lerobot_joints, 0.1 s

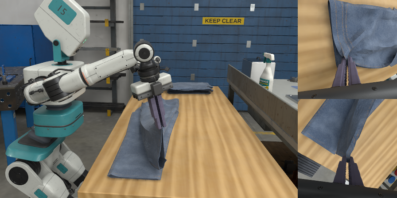R joints 111 49 -87 55 -83 100 -113, 584 -414 190, 22 13 -97, 82 51 26, 8. L joints 99 57 -104 28 -60 103 -25, 487 547 41, 1 -42 -91, 2 -91 42, 5. Torso joints 216. Base. Camera 629 -1309 517, -9 96 -26, 99 10 1
{"right_j1.pos": 111.3, "right_j2.pos": 49.1, "right_j3.pos": -87.1, "right_j4.pos": 55.4, "right_j5.pos": -82.9, "right_j6.pos": 100.0, "right_j7.pos": -113.2, "right_grip.pos": 6, "left_j1.pos": 99.5, "left_j2.pos": 57.2, "left_j3.pos": -104.3, "left_j4.pos": 28.4, "left_j5.pos": -59.6, "left_j6.pos": 102.7, "left_j7.pos": -25.2, "left_grip.pos": 4, "t1.pos": 215.7, "forward.pos": 0.0, "left.pos": 0.0, "turn_left.pos": 0.0}

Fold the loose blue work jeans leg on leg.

{"right_j1.pos": 111.3, "right_j2.pos": 47.0, "right_j3.pos": -87.5, "right_j4.pos": 52.4, "right_j5.pos": -83.6, "right_j6.pos": 100.3, "right_j7.pos": -113.9, "right_grip.pos": 5, "left_j1.pos": 99.3, "left_j2.pos": 57.4, "left_j3.pos": -104.3, "left_j4.pos": 28.7, "left_j5.pos": -59.6, "left_j6.pos": 102.5, "left_j7.pos": -25.3, "left_grip.pos": 4, "t1.pos": 215.7, "forward.pos": 0.0, "left.pos": 0.0, "turn_left.pos": 0.0}
